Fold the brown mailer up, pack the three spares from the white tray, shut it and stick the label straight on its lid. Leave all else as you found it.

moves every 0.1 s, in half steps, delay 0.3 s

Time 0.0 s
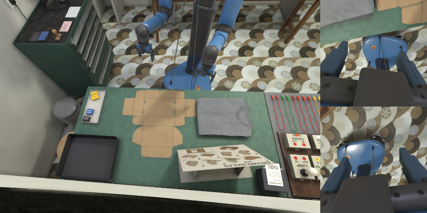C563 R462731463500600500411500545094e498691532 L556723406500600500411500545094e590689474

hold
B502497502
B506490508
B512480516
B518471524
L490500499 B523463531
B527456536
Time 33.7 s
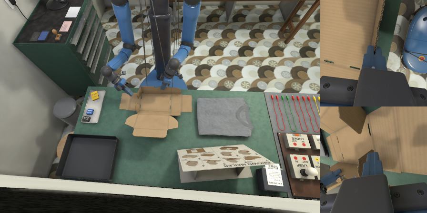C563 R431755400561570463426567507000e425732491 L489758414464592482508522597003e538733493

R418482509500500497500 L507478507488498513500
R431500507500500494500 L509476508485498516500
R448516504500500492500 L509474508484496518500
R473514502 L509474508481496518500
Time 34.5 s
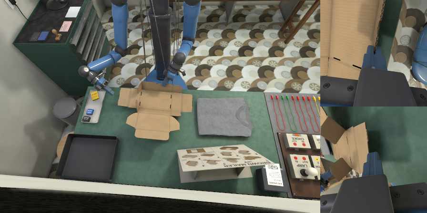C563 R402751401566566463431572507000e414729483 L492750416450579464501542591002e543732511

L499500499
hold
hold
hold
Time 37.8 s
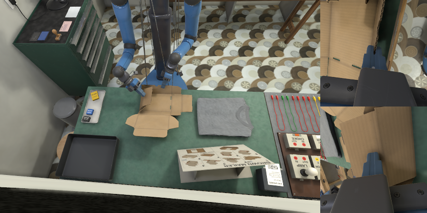C563 R459751396564567462430571507000e430733495 L490760417462582458507548588003e546731511

R439458507500498503500 L500508497507500498500
R435460511500500506500 L500508494515500498500
R433462517500500508500 L500506492522500496500
R433464525502500513500 L498506490525502496500
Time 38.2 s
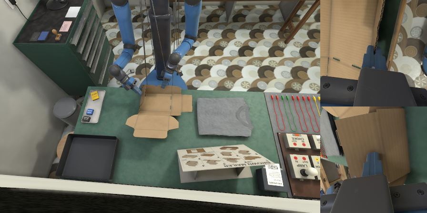C563 R450745397564567463430571507000e428732492 L490760417462583458507547588003e546732510

R436462534502500515500 L498506487527500498500
R455456548494504521500 L498506487527500498500
R475454556488508525500 L498508490525502496500
R489470539492506517500 L500508494
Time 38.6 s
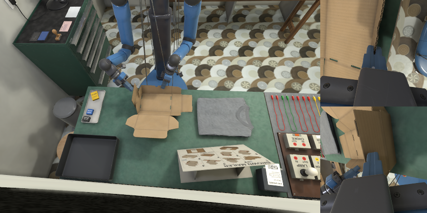C563 R436736402559572463424565507000e426732490 L490759415463588470507535594003e541733501

L499510499507500498500
R497500500
hold
hold
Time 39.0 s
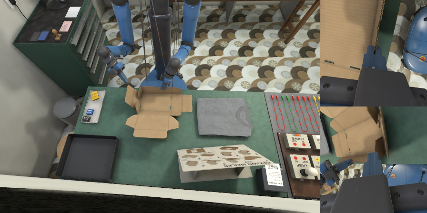C563 R431729411547577456417555507000e428733495 L490758414464591481507523597003e538733494

hold
hold
R497502497
hold
hold
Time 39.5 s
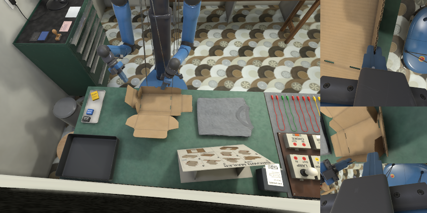C563 R431729411547577457417555507000e428733495 L490758414464591481507523597003e538733494

hold
R511504502492482512526
R523510508484464523500
R529512510481458526500
R527512509481458526500
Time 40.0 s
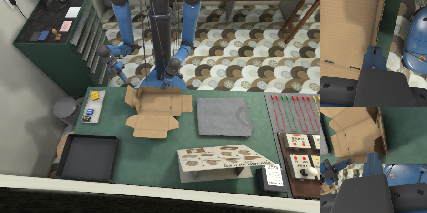C563 R431729411547577457416554505000e428733495 L490758414464591481507523597003e538733494

R527512509483456528500
R527512509483456528500
R527512509484456529500
R527512509484458529500
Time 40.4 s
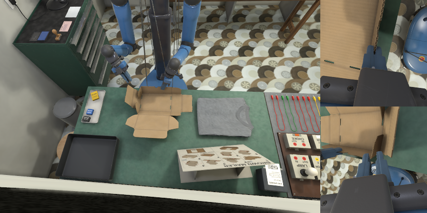C563 R437732414544580460411534470026e430733498 L490758414464591481507523597003e538733494

R527510509486456527500
R527512509486456527500
R527512509487456529500
R527512509487456529500
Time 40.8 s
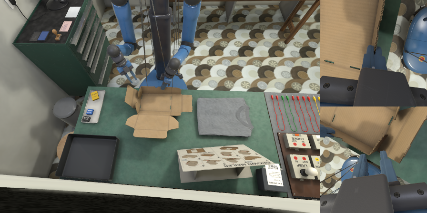C563 R444734416538585464421509439026e431733500 L490758414464591481507523597003e538733494

R529512507488454530500
R530516509488454530500
R537520507491454530500
R541524505495456528500
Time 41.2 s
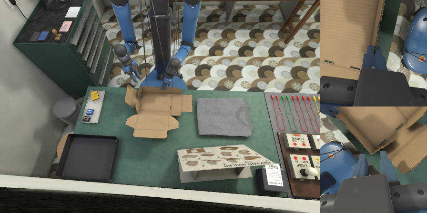C563 R451737419530590467451484414026e431733501 L490758414464591481507523597003e538733494

R548532498498466523500
R553540492502478515500
R546544488503488508500
R535544486
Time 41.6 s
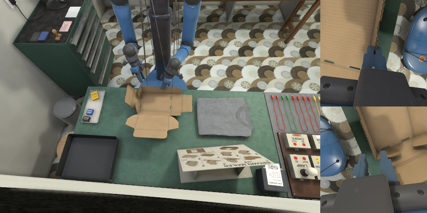C563 R459741420521593470482474405026e432733500 L490758414464591481507523597003e538733494

R524540486
R514538488
R508536488
R507534490
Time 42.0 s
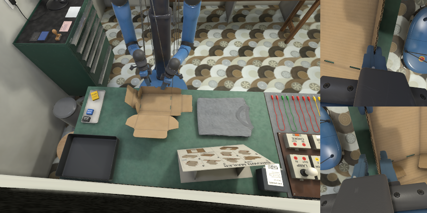C563 R468751418518595473491474404026e433733499 L490758414464591481507523597003e538733494

R503520494
R500506497
hold
hold
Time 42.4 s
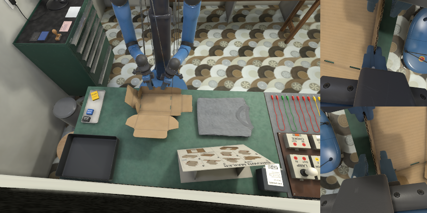C563 R470758416518595473491474404026e432733500 L490758414464591481507523597003e538733494

R499500499500500500474
hold
hold
hold
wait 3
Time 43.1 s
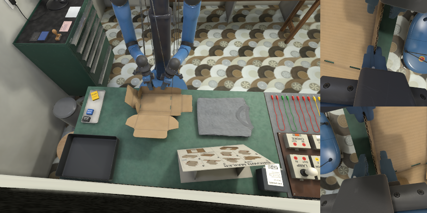C563 R470758416518595473491474404016e432733500 L490758414464591481507523597003e538733494

hold
R500502500
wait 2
R501504499504502498500 L499510499504500498513
R501506499
R500508497506502497500
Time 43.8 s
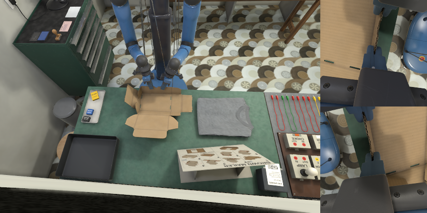C563 R470758415518595473492474404002e432733500 L490758414464591482508523597003e538733494

R500510497507502498500 L500506500
R501512496507502498500 L507488504
R501512496507502498500 L517462505503498500500
R500514497 L527456506507484507500
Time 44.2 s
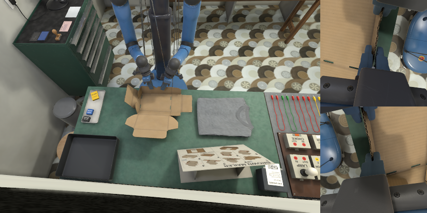C563 R470758415518595476491477403002e433733499 L490759414464592483508521597016e538733494

L533464506515468514500
L536476506522458518500
L533486503525456520500
L530492503524454522500
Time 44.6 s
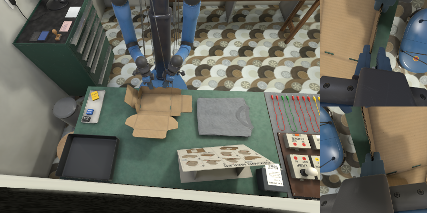C563 R470758415518596477491478403002e433733497 L495751416461591483495516599016e538733494

L530494503522454520500
L528496502523454519500
L528498502525454520500
L528498502524454522500
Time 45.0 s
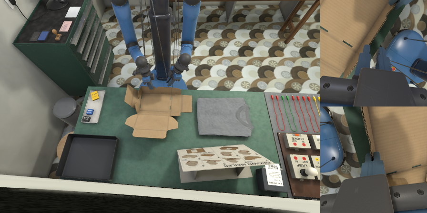C563 R470758415518596477491478403002e433733497 L502748417453587484460495592016e539733497

L530498500522454520500
L530498500523454519500
L527500500523452519500
L527502500522452520500
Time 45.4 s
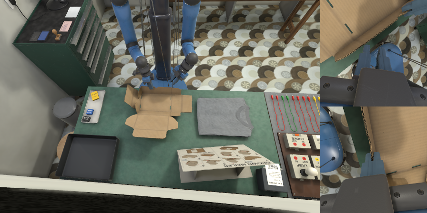C563 R470758415518596477491478403002e433733497 L510747418445581480431469566016e538733502

L530506500524454522500
L528516499524454522500
L525528496521456519500
L520544494515468514500
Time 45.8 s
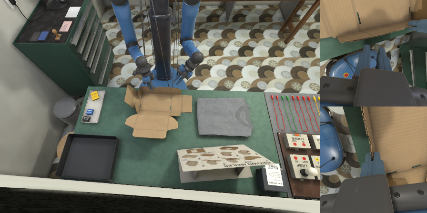C563 R470758415518596477491478403002e433733497 L515748419441576474421451536016e536732507

L512558490509482508500
L505564488506492503500
L500560489
L498538493
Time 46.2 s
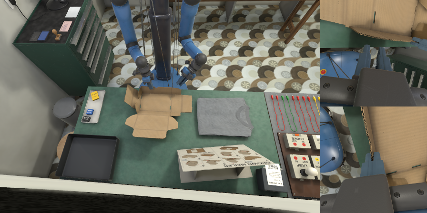C563 R470758415518596477491478403002e433733497 L520759418439573468422438509016e534732511

hold
hold
L500500497
hold
